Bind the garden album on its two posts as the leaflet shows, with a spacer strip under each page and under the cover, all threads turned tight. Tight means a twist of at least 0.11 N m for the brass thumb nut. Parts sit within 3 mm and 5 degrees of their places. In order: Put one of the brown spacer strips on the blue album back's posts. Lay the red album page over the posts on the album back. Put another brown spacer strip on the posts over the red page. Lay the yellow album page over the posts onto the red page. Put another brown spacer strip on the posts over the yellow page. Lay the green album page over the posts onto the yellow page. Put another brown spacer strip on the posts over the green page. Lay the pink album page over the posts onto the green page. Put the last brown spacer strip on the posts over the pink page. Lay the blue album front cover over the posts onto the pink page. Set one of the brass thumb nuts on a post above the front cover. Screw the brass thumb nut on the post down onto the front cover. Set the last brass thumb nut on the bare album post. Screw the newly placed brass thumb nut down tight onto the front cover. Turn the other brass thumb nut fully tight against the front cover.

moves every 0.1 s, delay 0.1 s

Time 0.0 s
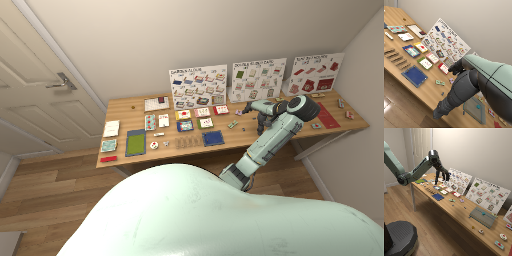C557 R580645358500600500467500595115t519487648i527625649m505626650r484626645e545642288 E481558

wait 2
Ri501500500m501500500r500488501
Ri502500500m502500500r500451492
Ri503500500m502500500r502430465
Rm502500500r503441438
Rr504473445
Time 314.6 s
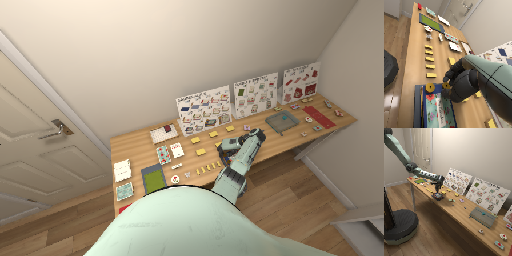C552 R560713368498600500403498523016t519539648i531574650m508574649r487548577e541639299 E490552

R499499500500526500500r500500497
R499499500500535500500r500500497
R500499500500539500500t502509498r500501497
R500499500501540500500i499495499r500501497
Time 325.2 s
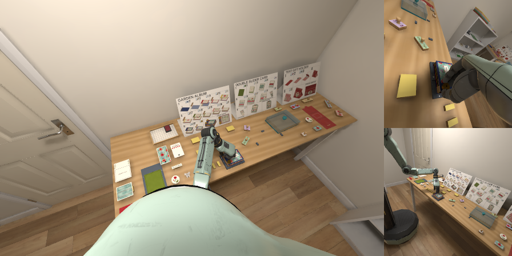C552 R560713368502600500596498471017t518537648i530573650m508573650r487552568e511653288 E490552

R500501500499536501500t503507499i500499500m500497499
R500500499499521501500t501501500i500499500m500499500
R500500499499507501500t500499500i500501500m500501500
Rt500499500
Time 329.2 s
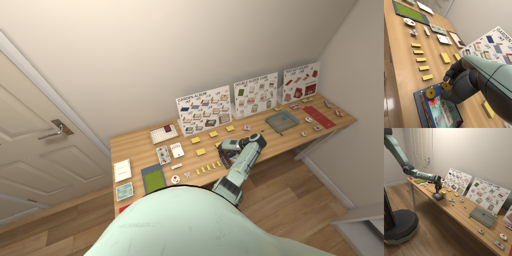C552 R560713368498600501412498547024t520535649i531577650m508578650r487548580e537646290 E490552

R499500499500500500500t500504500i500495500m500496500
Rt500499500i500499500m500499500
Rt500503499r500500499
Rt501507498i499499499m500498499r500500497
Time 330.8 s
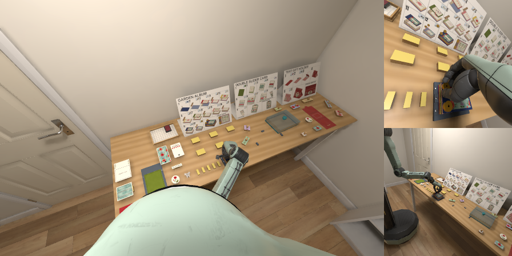C552 R560713368499600501516499599015t517539648i531573650m508574649r487550569e515660265 E490552

R500500500500526499500i499497499m500498499
R499500500500526500500t505508498i499496499
R499500501500526500500t505509498i499495498
R499500501500526500500t506509498i499494498
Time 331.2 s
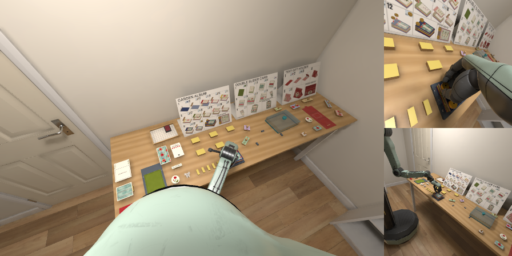C552 R560713368500600501554499584015t517539648i531574650m508572649r487551568e510661262 E490552

R499500500500526500500m500498499
R499501501500528500500
R500502501499529499500t505508499i498495499
R501501500499519499500t500503499i499499500m500499500
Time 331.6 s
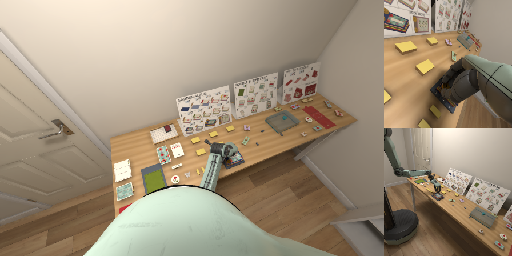C552 R560713368501600502583498555015t519538648i531573649m508572649r487551568e509661264 E490552

R501501500499507500500t498500499i500502500m500499500
Rt499500499m500501500
Ri501502500
Rt500501500i501502500m500502500
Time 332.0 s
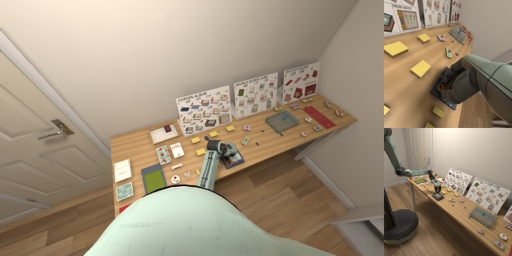C552 R560713368502600501589498545018t517536648i531575649m508572649r487551568e509660268 E490552

Rt500499500i500503500m500503500
Rt500498500i500503500m500503500
Rt500497500
Rt500499500
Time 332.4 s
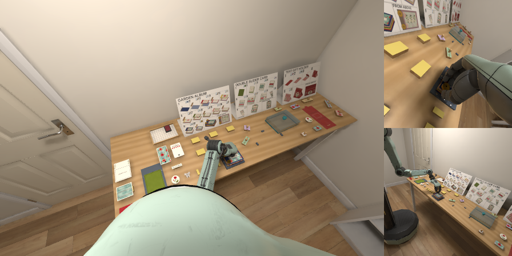C552 R560713368502600501589498545023t517535648i531578649m508576649r487551568e509660268 E490552

Rt501499500m500503500r500498505
Rm500503501r500499506
Rt502499500i499501500r500499506
Rr500499506
Rm500501500r500498505
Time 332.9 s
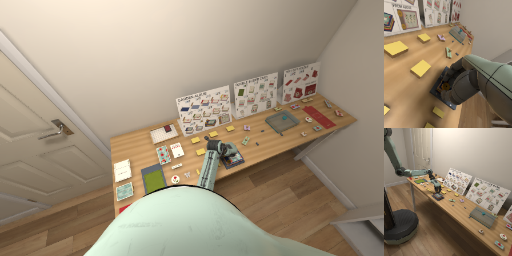C552 R560713368502600501589498545026t518533648i531579649m508579649r487550574e509660268 E490552

Rr500499504
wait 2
Rr500500501
hold
R499499500
hold
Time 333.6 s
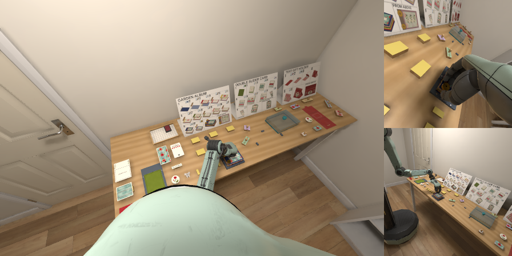C552 R560713368502600501589498546028t519533648i531579649m508580649r487548580e509660268 E490552

R500500500
R500500500500496500500
R500500500500484500500
R500500500500474500500
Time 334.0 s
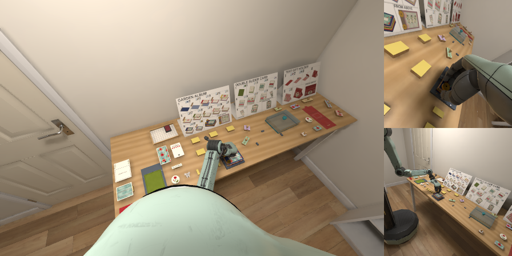C552 R560713368502600501588498548028t519533648i531579649m508580649r487548580e509660267 E490552

R501500499500472500500
R501500499500473500500
R501500500501473501500
R500500500501474501500
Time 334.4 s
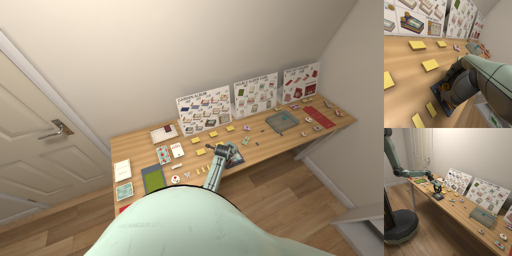C552 R560713368502600501561499579028t519533648i531580649m508580649r487548580e509661263 E490552

R500500499500477500500m500499500
R500500500500486500500t500503500i500497500m500496500
hold
R500500500i500497500m500496500
